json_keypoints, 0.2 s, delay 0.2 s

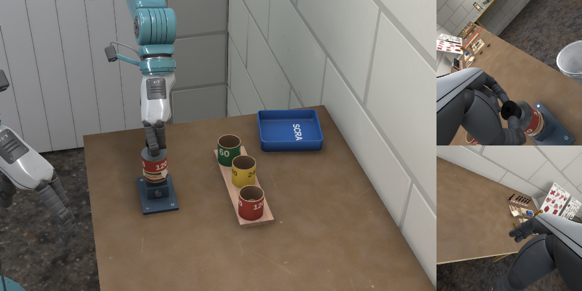R 566 -103 261, 0 0 -100, 100 0 0, 96, tips 15 -12 123, 21 106 124, 4 106 125. L 497 250 120, -1 0 -100, -63 77 0, 13, tips 17 -26 106, 18 -65 107, 6 -44 71. Base. Camera 1141 -562 916, -42 67 -61, 85 53 0
{"right": {"points": [565.9, -103.4, 381.5, 507.7, -103.4, 261.5, 623.7, -103.4, 261.4], "thumb": [15.0, -12.0, 123.1], "index": [21.2, 105.6, 124.3], "middle": [4.0, 106.3, 125.3]}, "left": {"points": [497.8, 249.6, 239.5, 486.6, 262.3, 119.6, 507.5, 236.7, 119.5], "thumb": [17.1, -26.3, 106.2], "index": [17.9, -65.1, 106.6], "middle": [5.9, -43.7, 71.0]}, "base": [0.0, 0.0, 0.000]}

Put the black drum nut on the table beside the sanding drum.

{"right": {"points": [565.7, -103.3, 381.6, 507.6, -103.3, 261.6, 623.6, -103.4, 261.5]}, "left": {"points": [497.7, 249.6, 245.6, 490.8, 257.2, 125.7, 503.4, 241.7, 125.6], "thumb": [18.9, -42.0, 99.3], "index": [21.3, -47.3, 98.0], "middle": [6.9, -43.8, 66.0]}, "base": [-0.2, 0.0, 0.000]}
